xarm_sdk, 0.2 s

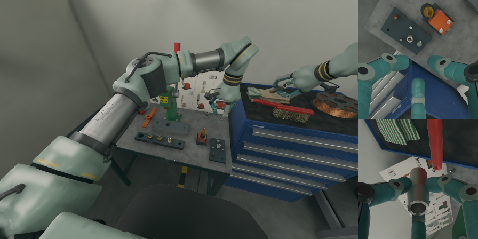R 696 -301 332, 66 24 -71, -62 72 -33, 20, tips 0 -17 145, 15 9 145, -16 10 145. L 541 -59 255, 3 2 -100, 37 93 3, 27, tips 0 22 147, 19 -11 147, -19 -11 146. Base. Head 14 42. Camera 109 18 589, 72 18 -67, 24 -97 0
right.set_servo_cartesian([695.6, -301.3, 331.8, -155.0, 38.4, -123.1])
right.set_gripper_position(118)
right.move_thumb(0.0, -17.4, 144.8)
right.move_index(14.8, 9.3, 144.9)
right.move_middle(-15.9, 9.9, 145.5)
left.set_servo_cartesian([541.0, -58.7, 255.4, 178.5, 1.3, 158.5])
left.set_gripper_position(163)
left.move_thumb(0.0, 21.7, 146.6)
left.move_index(18.7, -10.8, 146.5)
left.move_middle(-18.6, -10.8, 146.4)
base.move(0.0, 0.0, 0.0)
head.move(14.1, 42.1)

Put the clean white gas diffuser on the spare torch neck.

right.set_servo_cartesian([695.4, -301.4, 332.1, -155.0, 38.4, -123.1])
right.set_gripper_position(29)
right.move_thumb(-1.0, 0.6, 134.8)
right.move_index(-9.1, -3.7, 128.9)
right.move_middle(9.1, -4.3, 129.4)
left.set_servo_cartesian([549.7, -102.4, 231.2, 180.3, 0.1, 161.6])
left.move_thumb(0.0, 20.9, 146.4)
left.move_index(18.8, -10.8, 146.5)
left.move_middle(-18.7, -10.9, 146.3)
base.move(0.0, 0.1, 0.0)
